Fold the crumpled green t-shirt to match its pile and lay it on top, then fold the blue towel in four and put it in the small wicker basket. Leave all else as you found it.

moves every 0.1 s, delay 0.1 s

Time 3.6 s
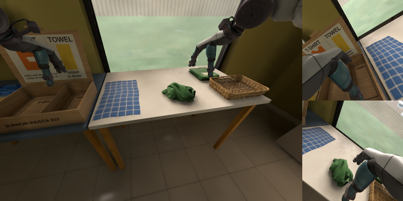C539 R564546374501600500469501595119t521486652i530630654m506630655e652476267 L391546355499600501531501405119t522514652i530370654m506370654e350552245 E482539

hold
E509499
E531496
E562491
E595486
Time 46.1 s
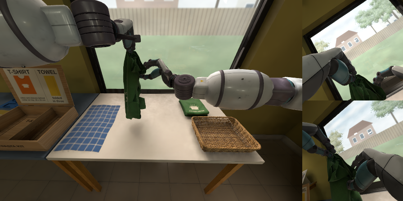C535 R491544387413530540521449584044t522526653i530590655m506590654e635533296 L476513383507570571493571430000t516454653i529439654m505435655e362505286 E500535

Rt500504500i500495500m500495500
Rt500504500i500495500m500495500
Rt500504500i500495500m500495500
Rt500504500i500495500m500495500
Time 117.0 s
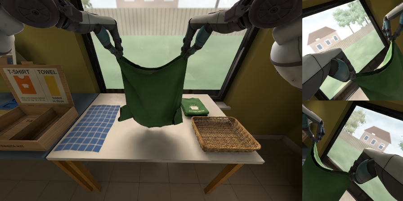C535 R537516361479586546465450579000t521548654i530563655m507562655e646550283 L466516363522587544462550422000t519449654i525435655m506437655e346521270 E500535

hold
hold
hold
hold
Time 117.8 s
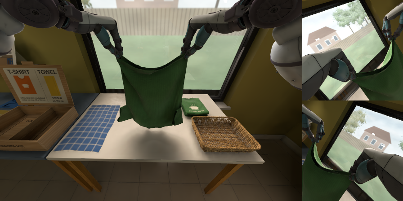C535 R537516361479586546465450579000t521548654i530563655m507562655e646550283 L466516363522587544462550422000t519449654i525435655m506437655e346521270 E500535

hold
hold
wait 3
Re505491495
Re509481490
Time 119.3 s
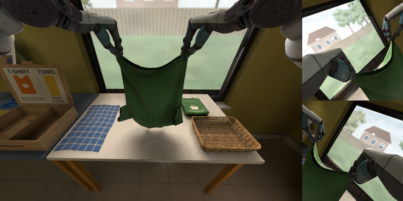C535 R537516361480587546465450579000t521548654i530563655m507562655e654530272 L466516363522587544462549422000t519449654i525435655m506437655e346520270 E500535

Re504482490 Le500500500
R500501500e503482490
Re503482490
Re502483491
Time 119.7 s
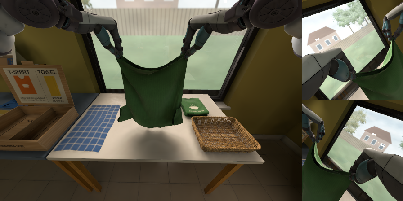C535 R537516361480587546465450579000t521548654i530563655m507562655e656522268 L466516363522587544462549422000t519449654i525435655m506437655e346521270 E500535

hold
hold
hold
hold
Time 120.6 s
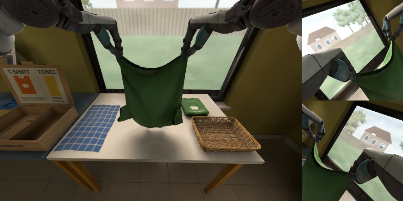C535 R537516361479587545464450579000t521548654i530563655m507562655e656520266 L466516363522587544462549422000t519449654i525435655m506437655e345521269 E500535

R502496477500491500500 L493496477500509501500e489501480
R503495471500489499500 L492495471500511501500e487500475
R503495469499488499500 L492495469499513500500
R502496470499487500500 L493495470499513500500
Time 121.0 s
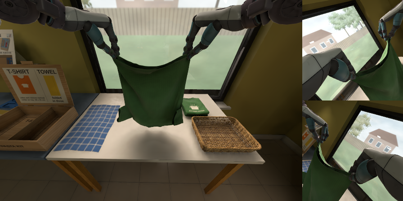C535 R538515352475587542455451574000t520548654i530563655m507562655e659521260 L463515354526587542452549427000t519449654i525435655m506437655e341521262 E500535

R502499472499487500500 L493498472499513500500
R502499472499487499500 L494499472499513500500
R502499472499487499500 L495499472498514500500
R501498472499487500500 L495499472498514501500
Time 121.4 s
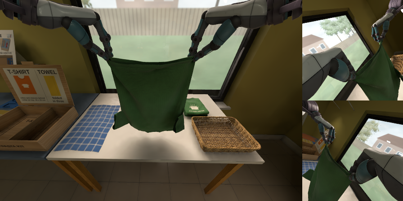C535 R538514338468588536440452564000t520548654i530563655m507562655e664525250 L460514340534587535438548439000t519449654i525435655m506437655e336526250 E500535

R501499473498486500500e505503486 L496499473499513501500
R501500474498486499500e505502487 L498500473499513501500
R500501474499487499500 L499501474498514501500
R500501474499487499500 L499501475498514501500e497501491
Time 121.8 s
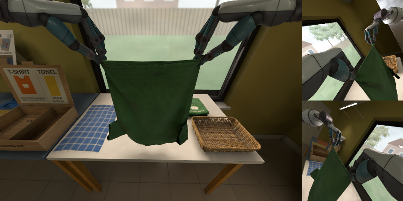C535 R538513327462588529429453553000t520548654i530563655m507562655e666526245 L459513329538588528428547450000t519449654i525435655m506437655e334527246 E500535

R500502475498487499500 L499502475498513501500
R500503475498487498500 L499503475499513501500t505470488
R500505476499487498500 L499505476499513501500
R500506476499486498500m500491495 L499505476498513502500
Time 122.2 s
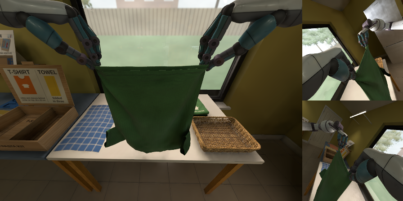C535 R538514316460589520420455539000t520548654i530563655m507562655e667528242 L459515318541589520418545464000t519449654i525435655m506437655e332529242 E500535

R500507477498486499500 L500506476498514502500
R500507478498487499500 L500507478499513502500
R500506482499490499500 L500507482499511501500
R500505487499492499500 L500505487498508501500
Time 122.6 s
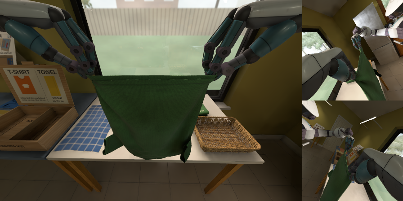C535 R538517304458590511413457522000t520548654i530563655m506562655e668530239 L459517306542590510412543481000t519449654i525435655m506437655e332531240 E500535

L500503493
R500501499 L500500498499502500500
R500500500 L500500500500501500500
hold
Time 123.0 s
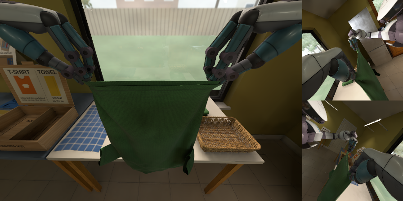C535 R538518302458590508411457517000t520548654i530563655m506562655e668530240 L459518303542591507411542486000t519449654i525435655m506437655e332531240 E500535

hold
hold
hold
hold
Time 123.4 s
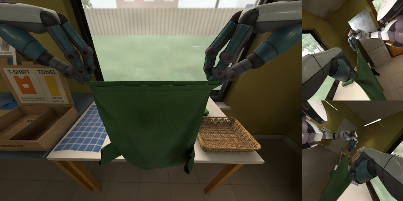C535 R538518302458590508411457518000t520548654i530563655m506562655e668530240 L459519303542591507410542486000t519449654i525435655m506437655e332531240 E500535

hold
hold
hold
hold
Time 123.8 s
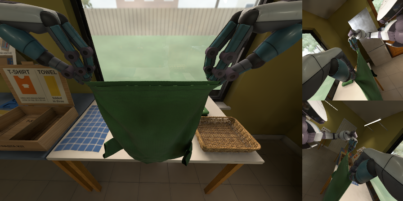C535 R538518302458590508411457518000t520548654i530563655m506562655e668530240 L459519304542591507410542486000t519449654i525435655m506437655e332531240 E500535

hold
hold
hold
hold
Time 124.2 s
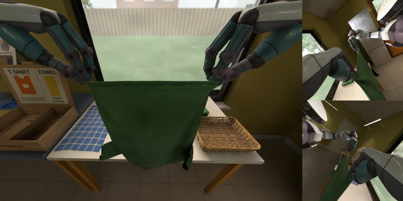C535 R538518302458590508411457518000t520548654i530563655m506562655e668530240 L459519304542591507410542486000t519449654i525435655m506437655e332531240 E500535

hold
hold
hold
hold
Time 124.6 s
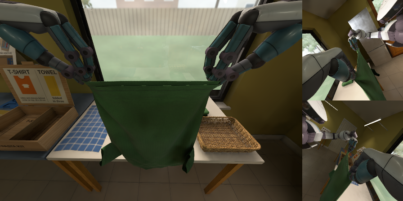C535 R538518302458590508411457518000t520548654i530563655m506562655e668530240 L459519304542591507410542486000t519449654i525435655m506437655e332531240 E500535

hold
hold
hold
hold
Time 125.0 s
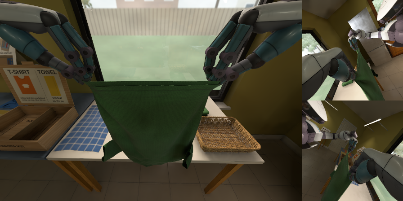C535 R538518302458590508411457518000t520548654i530563655m506562655e668530240 L459519304542591507410542486000t519449654i525435655m506437655e332531240 E500535

hold
hold
hold
hold
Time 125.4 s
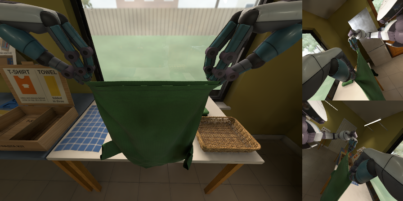C535 R538518302458590508411457518000t520548654i530563655m506562655e668530240 L459519304542591507410542486000t519449654i525435655m506437655e332531240 E500535

hold
hold
hold
hold
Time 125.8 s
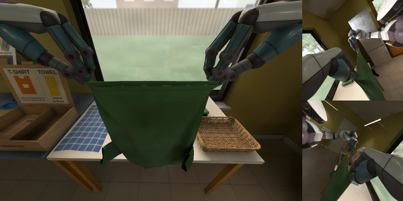C535 R538518302458590508411457518000t520548654i530563655m506562655e668530240 L459519304542591507410542486000t519449654i525435655m506437655e332531240 E500535

hold
hold
hold
hold
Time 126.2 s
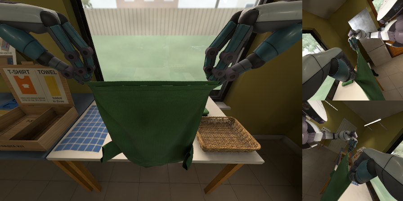C535 R538518302458590508411457518000t520548654i530563655m506562655e668530240 L459519304542591507410542486000t519449654i525435655m506437655e332531240 E500535

hold
hold
hold
hold
hold
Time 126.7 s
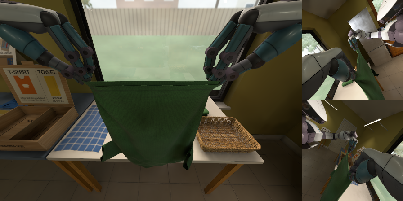C535 R538518302458590508411457518000t520548654i530563655m506562655e668530240 L459519304542591507410542486000t519449654i525435655m506437655e332531240 E500535

hold
hold
hold
hold
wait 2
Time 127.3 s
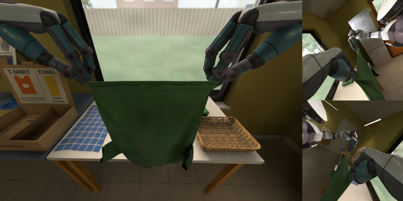C535 R538518302458590508411457518000t520548654i530563655m506562655e668530240 L459519304542591507410542486000t519449654i525435655m506437655e332531240 E500535

hold
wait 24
R500503498500499500500 L500503498500501500500
R499507496500498501500 L501507496500502499500
R498513494500497501500 L502513495500503498500
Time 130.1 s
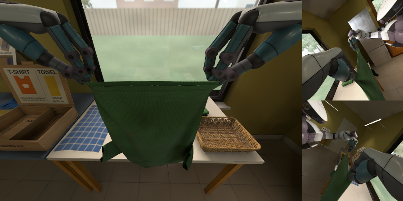C535 R538519301458590508411457517000t520548654i530563655m506562655e668531239 L459519303542591506410542486000t519449654i525435655m506437655e332532240 E500535

R498517493500496502500 L502517494500504498500
R497519494500496503500 L501519494500504498500
R498521496501496502500 L501521495500504498500
R499523497501497501500 L501523497500503498500
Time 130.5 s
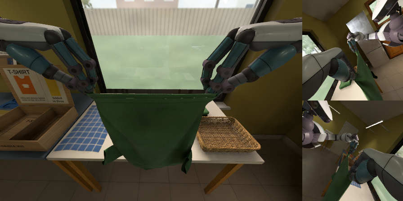C535 R536527299454589506412454512000t520548654i530563655m506562655e670534235 L460527300545589504411545491000t519449654i525435655m506437655e330534236 E500535

R500525499500498501500 L500525499
R500529500 L500529500500501499500
R500532500 L500532500
R500535501 L499536500
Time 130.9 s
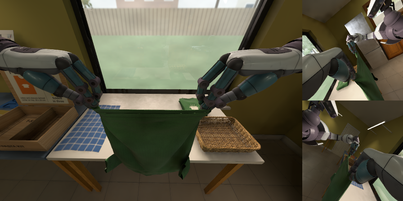C535 R536539298453588505412453509000t520548654i530562655m506562655e671537231 L460539300547588503412547493000t519449654i525435655m507437655e329537231 E500535

R500537501 L499538501
R500540501 L500540501
R501541501 L500541501
R501541502 L500542501
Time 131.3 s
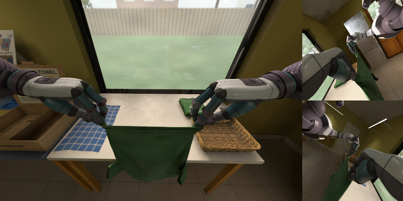C535 R536555299453588505412453509000t520548654i530562655m506562655e671539227 L460555300547588503412547493000t519449654i525435655m507437655e329540227 E500535

R500541501 L500542502e498502497
R500541502e501502498 L499541502
R500540502 L499539502
R501537502 L499538502
